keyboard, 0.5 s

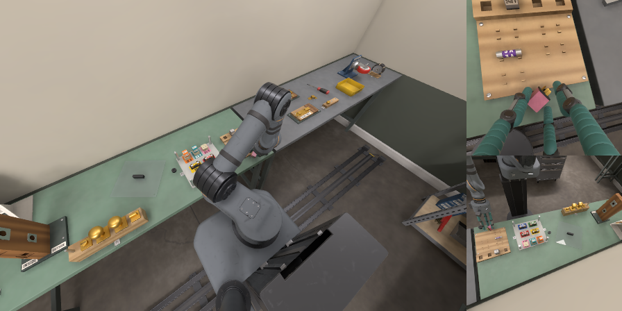R 137 803 584, -8 90 43, 41 -36 84, 46. Base. Camera 842, 0 82 57, 100 0 0

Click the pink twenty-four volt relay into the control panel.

> a1 f10 w5 x40
